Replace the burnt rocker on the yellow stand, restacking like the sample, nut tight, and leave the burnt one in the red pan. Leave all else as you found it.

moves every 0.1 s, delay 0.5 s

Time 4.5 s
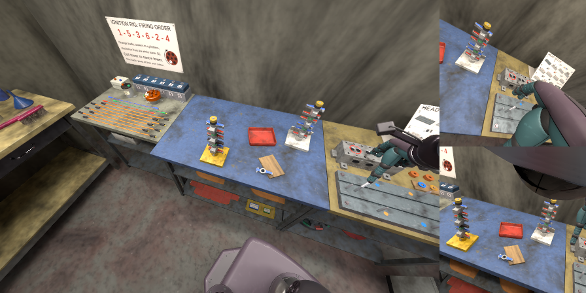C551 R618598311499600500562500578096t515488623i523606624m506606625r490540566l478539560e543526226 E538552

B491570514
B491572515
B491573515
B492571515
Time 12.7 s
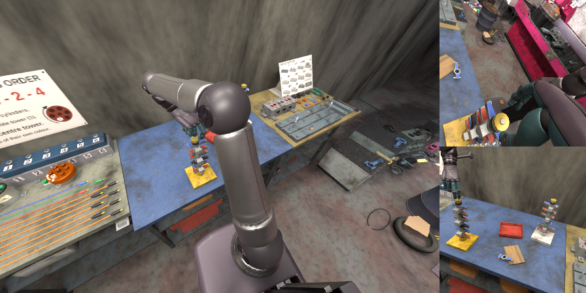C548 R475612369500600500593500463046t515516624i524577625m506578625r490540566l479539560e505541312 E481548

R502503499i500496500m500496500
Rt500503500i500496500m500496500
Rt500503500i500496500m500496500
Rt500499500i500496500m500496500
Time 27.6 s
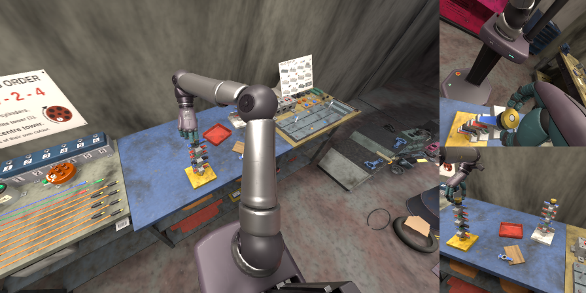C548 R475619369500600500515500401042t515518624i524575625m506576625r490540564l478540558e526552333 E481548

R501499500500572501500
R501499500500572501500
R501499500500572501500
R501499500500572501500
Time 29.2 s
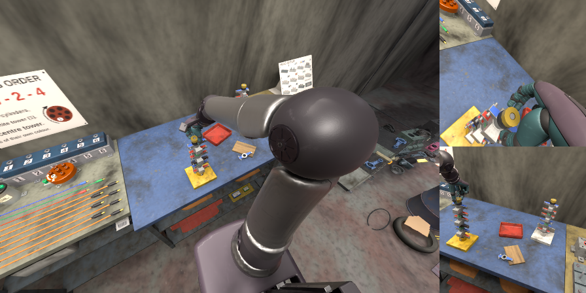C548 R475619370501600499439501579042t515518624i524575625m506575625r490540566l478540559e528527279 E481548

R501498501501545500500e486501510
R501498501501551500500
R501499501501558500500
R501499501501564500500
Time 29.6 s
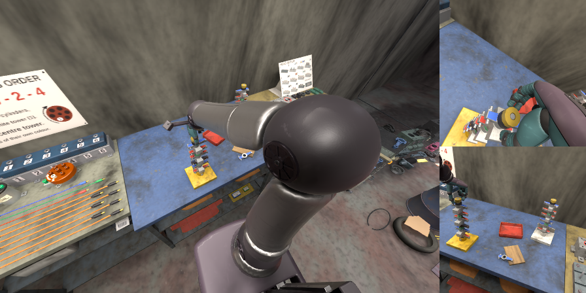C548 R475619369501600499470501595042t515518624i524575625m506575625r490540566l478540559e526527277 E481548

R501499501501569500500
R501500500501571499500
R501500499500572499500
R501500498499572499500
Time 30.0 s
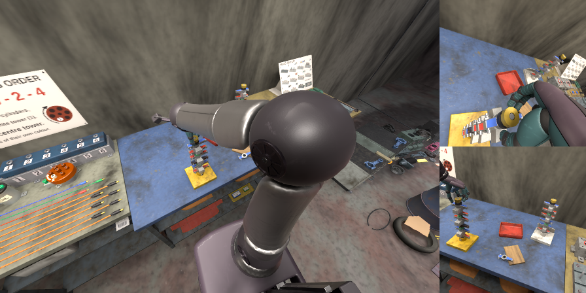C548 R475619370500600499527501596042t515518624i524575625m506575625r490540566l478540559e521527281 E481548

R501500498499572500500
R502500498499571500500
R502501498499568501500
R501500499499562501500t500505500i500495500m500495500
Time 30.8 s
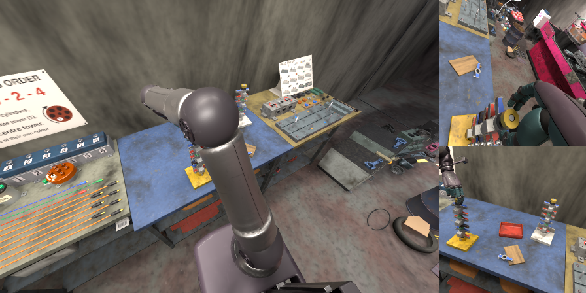C548 R475618370501600501597500475042t515518624i524575625m506575625r490540566l478540559e496540305 E481548

Ri500495500m500495500
R501499500500496500500i500500499m500495500
R501500500500476500500t501506499i500498499m500499499
R501500500500454500500t502515497i499494499m500496498r500501498l501500498
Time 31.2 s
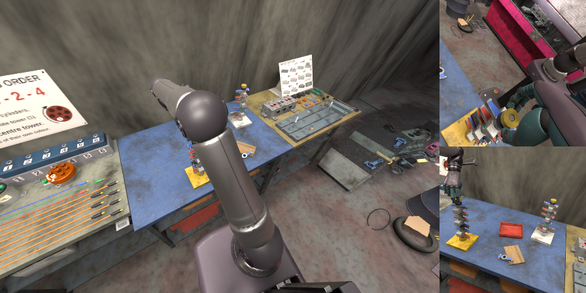C548 R475619370500600500579500438031t514523624i524568625m506569625r490540566l478540559e494544311 E481548

R501499499500438500500t502520495i499490498m499492496r500500497
R502499499500431500500t501516496r500500497l501500497e525474465
R501499499500429500500t501515497i499492498r500500497
R501499499500428500500t501517496i498491497r500500497l500500498
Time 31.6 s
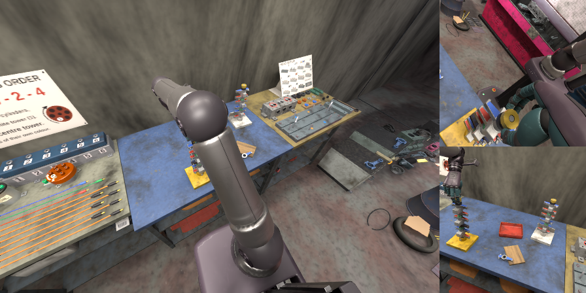C548 R475619370500600500581500442029t514522624i524566625m506566626r490540566l478540559e494544310 E481548

R501499499501428500500t502520495i498490497m500491497r500500497l500500498
R501499499501428500500i498489497r500500497l500500498
R501499499501428500500l500501498
R501499498500429500500t501520494r500501497l500501498
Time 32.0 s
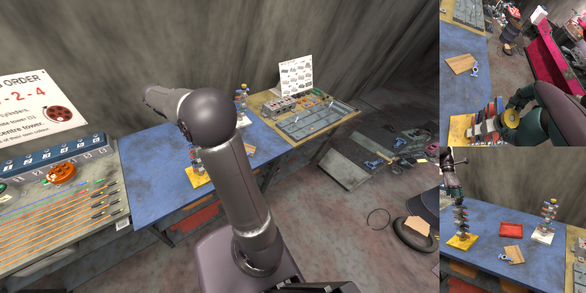C548 R475619370500600500600500509026t515524624i524565625m506565625r490540562l479540556e500536300 E481548

R501499498500435500500
R502499498500442500500l500501498
R502499498501449501500r499501499
R502499498501455501500
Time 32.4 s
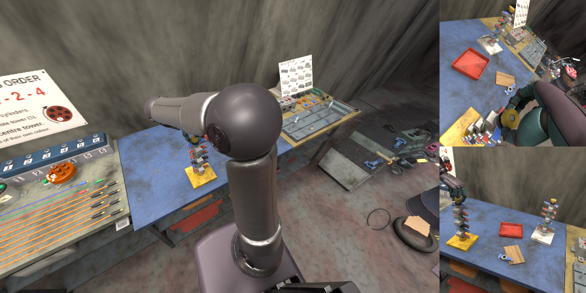C548 R475619370500600500570500571026t515524624i523565625m506565625r490540559l479540554e510531290 E481548

R502499499501460501500
R502499499500464501500t500519495i499488496r500502499
R502499499500465501500
R502499499500465501500e506500509
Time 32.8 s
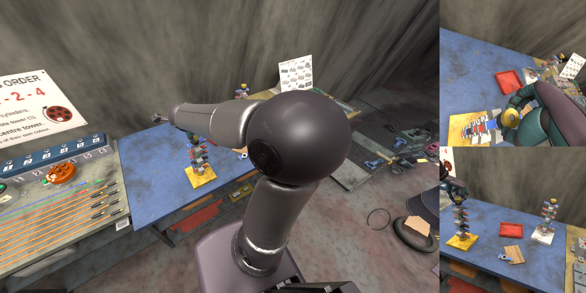C548 R475619370501600499499501600026t515525624i523566626m506566625r490541557l478541551e524527278 E481548

R502499499500464501500
R502499499500463501500e511502521
R502499500499458501500
R502499500499448501500
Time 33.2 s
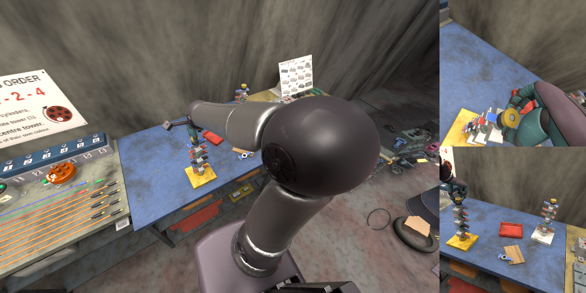C548 R475618370501600500457501590026t514525624i524566625m506566625r490543556l478542551e526527276 E481548

R502499500499438501500
R502499499499431502500e521518563
R502499499498429502500
R502499499498428501500
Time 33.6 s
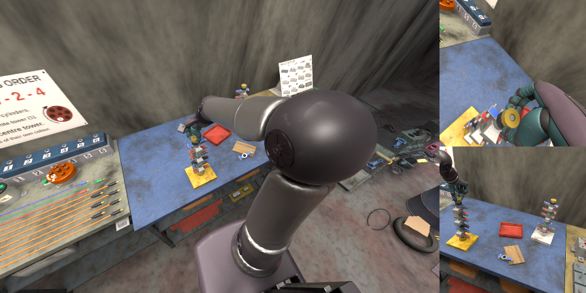C548 R475619370502600501424501566026t514526624i524566625m506566625r490543556l478542551e529527281 E481548

R502499500498428501500
R502499500499428500500
R502499500499428500500
R502499499499429500500t503519495
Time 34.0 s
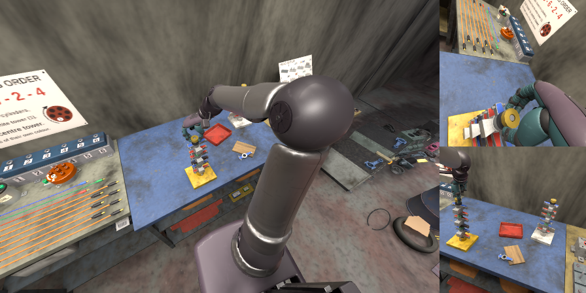C548 R475619370501600501401501510026t513525624i524565625m506566625r490543556l478542551e532529293 E481548

R501499499499430500500
R501499499499433500500
R501499499500441500500t502512497i499493498m500494498
R501499499500458499500t500502500i500499500m500499500
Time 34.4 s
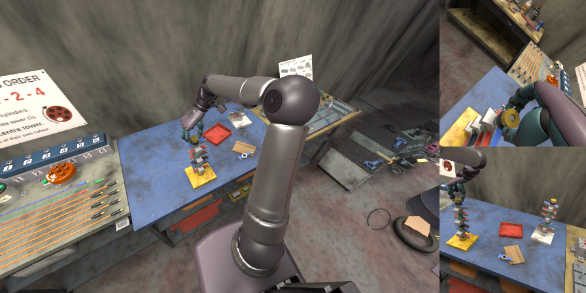C548 R475618369500600501424501435026t513525624i524565625m506566625r490543556l478542551e536539315 E481548

R501499499500475499500t499498500i500502500m500502500
Rt499497500i500504500m500504500
Rt500494500i500508500m500508500r500499501l500499501
Rt501495500m500507500r500499502
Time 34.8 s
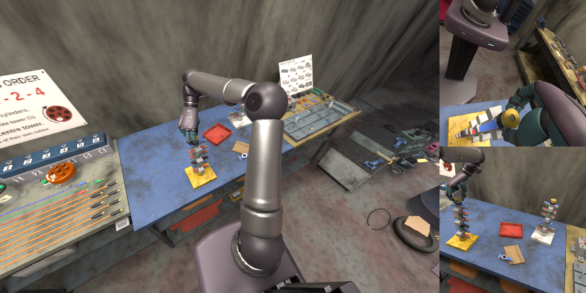C548 R475618369499600500499500400026t514525624i524565625m506566625r490543556l478542551e528551331 E481548

Rt501498500r500498506l501498505
Rt501500500i499502500r500499504l501499504
R501499499500502500500r500499507l501498504
R501500499500518500500l501499503
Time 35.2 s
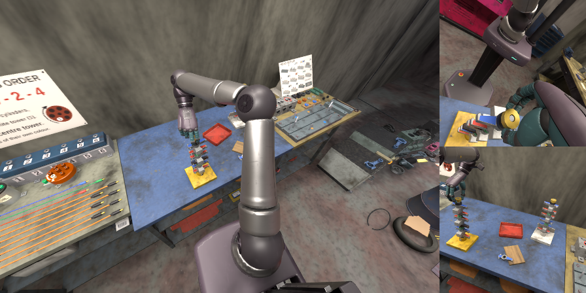C548 R475618369500600500521500402035t513521624i524570625m506571625r490543556l478541551e525552333 E481548

R502500499500540501500t501500500r500499503
R502500500500558501500r500500502
R502498499500568501500r500500501l500500501
R501498499500571500500
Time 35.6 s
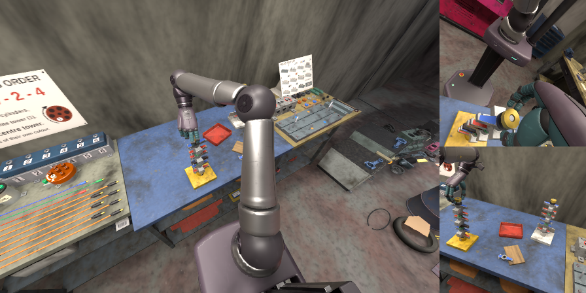C548 R475618369500600500520500402042t514518624i524575625m506575625r490541562l479539556e525553333 E481548

R501498499500573500500
R501499499500573501500l500501501
R501499500500573501500
R501499500500573501500
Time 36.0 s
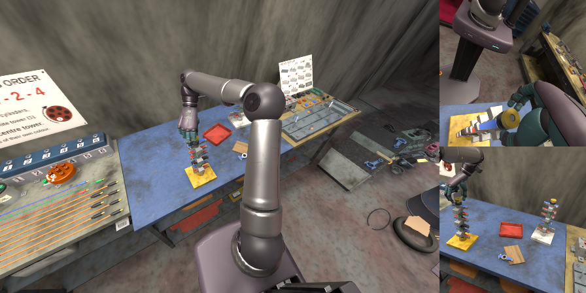C548 R475618369500600500479500402042t515518624i523575625m506575625r490540566l479538558e529550330 E481548

R501500500500573501500
R502500499501573500500
R502500499501572500500
R502499499501564500500
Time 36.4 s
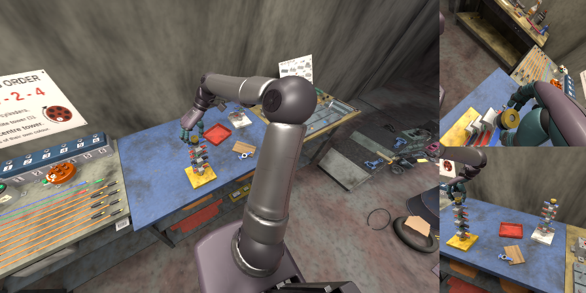C548 R475618369501600500411501455042t515518624i523575625m506575625r490540566l479539559e537537312 E481548

R501499499501554501500
R501499499502545501500
R501499499501540500500
R500498499501538500500e490498482
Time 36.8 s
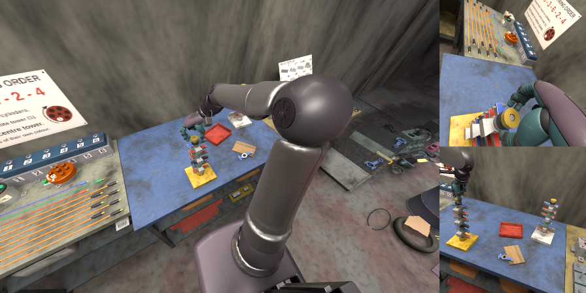C548 R475618370501600499406501533042t515518624i523575625m506575625r490540566l479539560e532529291 E481548

R500498499501536500500
R500498499501536501500
R500498500501538500500
R501499500500541500500
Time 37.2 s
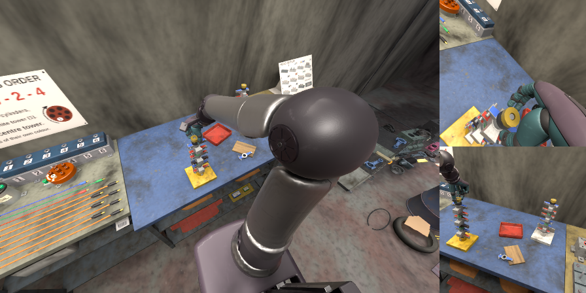C548 R475619370501600499438501579042t515518624i523575625m506575625r490540566l479539560e528527279 E481548

R501499501501545500500
R501499501501550500500
R501498501501557500500
R501498501501564500500
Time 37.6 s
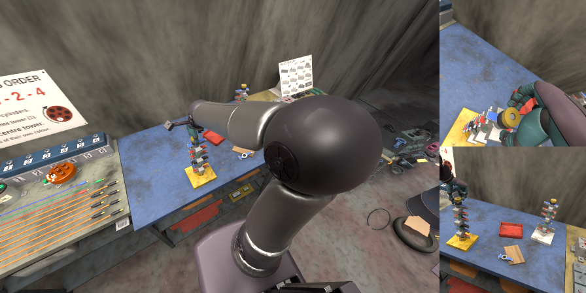C548 R475618369500600499468501595042t515518624i523575625m506575625r490540566l479539560e526527276 E481548

R501499501501569500500
R501500500501572499500
R501500499500573499500
R501500498499573499500
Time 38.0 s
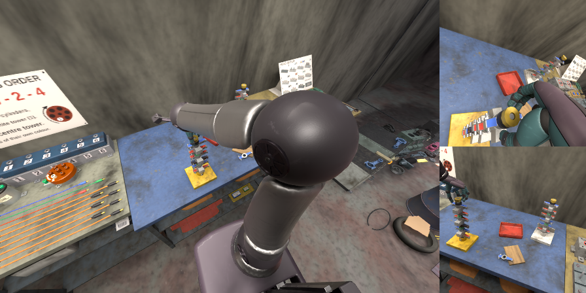C548 R475618370500600499525501597042t515518624i523575625m506575625r490540566l479539560e522527281 E481548

R501500498499572500500
R502500498499571500500
R501500498499569500500
R501500499499563501500t500505500i500495500m501495500
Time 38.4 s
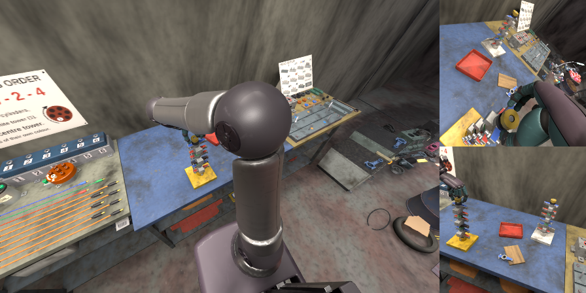C548 R475618370500600501586500551042t515518624i523575625m506575625r490540566l479539560e509532294 E481548

R501500499499546501500
R502500500499529501500t500505500i500495500m500495500
Rt500504500i500495500m500495500
Rt500504500i500495500m500495500
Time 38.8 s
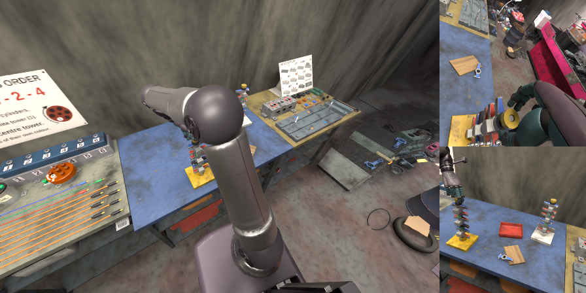C548 R475618370500600501599500485042t515518624i523575625m506575625r490540566l479539560e500538303 E481548

Rt500499500i500495500m500495500
R501500499500495501500t500502500i500499500m500499500
R501500499500476501500t501511498i500496499m500496499r500500499l500500499
R501500499500455500500t502520495i499493498m499493497r500500497l501500497
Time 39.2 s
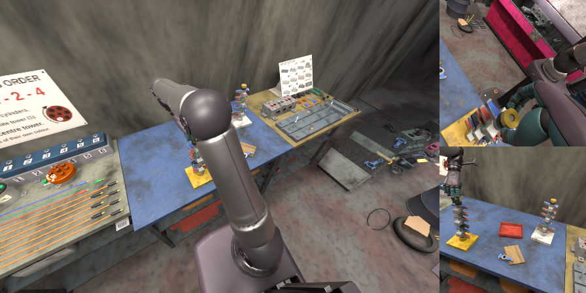C548 R475618370501600500578500438031t515523625i523568625m506569625r490540566l479539560e496544312 E481548

R501499499500439500500t502523493i499490497m499490496
R501499499500431500500r500500497l501501497
R502499499500429500500t501522494i498489497m500489496r500500497e531473463
R502499499501428500500r500500497l500500498
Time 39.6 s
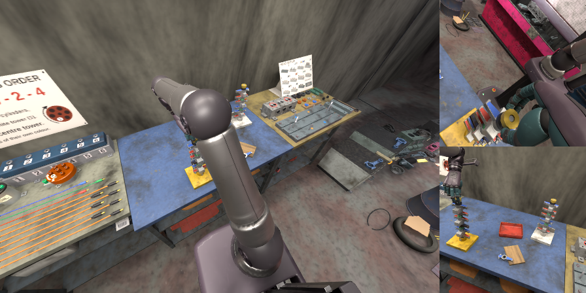C548 R475618370500600500581500442028t515524625i524566626m506566626r490540566l479539559e496544311 E481548

R502499499501428500500r500500497l500500498
R501499499501428500500
R501499498501428500500t501523493i499490497m500490496r500501497l500501498
R501499498501430500500
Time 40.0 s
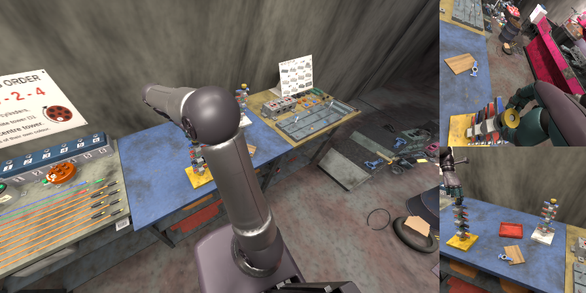C548 R475618370499600500600501498025t516526624i524566625m506566625r490540562l479540556e499539304 E481548

R502499498501435500500
R502499498501441500500r499501498l500501498
R502499498501448500500
R502499498501455500500
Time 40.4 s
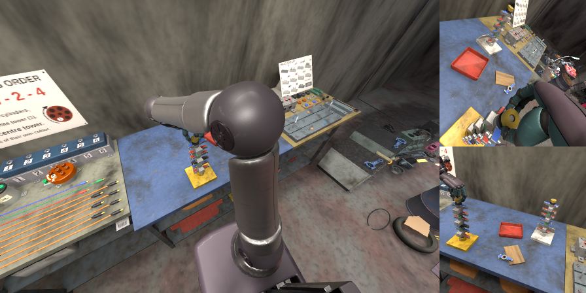C548 R475618370500600499564501577025t515525624i523565625m506565625r490540559l479540553e515529288 E481548

R502499499501460500500t501521494i498489497r500502499
R502499499500464501500
R502499499500465501500
R502499499500465501500
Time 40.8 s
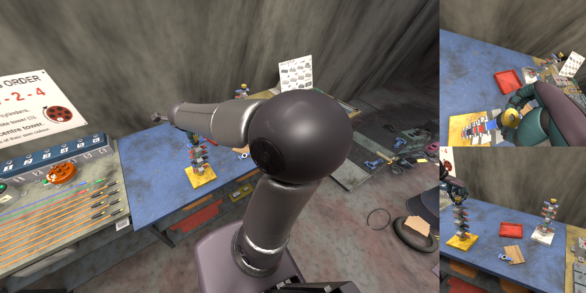C548 R475618370500600499501501600025t515526624i524566625m506566625r490542556l478542551e524527278 E481548

R502499500500464501500e508501513
R502499500500463501500
R502499500500458501500
R502499500500448501500e516506538
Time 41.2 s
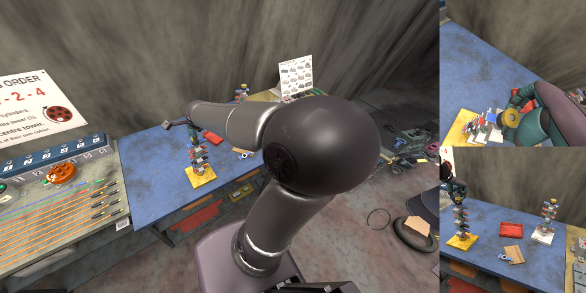C548 R475618370501600499459501591025t515526624i524566625m506567625r490543555l478542551e526527276 E481548

R502499499499439501500
R502499500499433502500
R502499500499430502500
R502499499499429502500
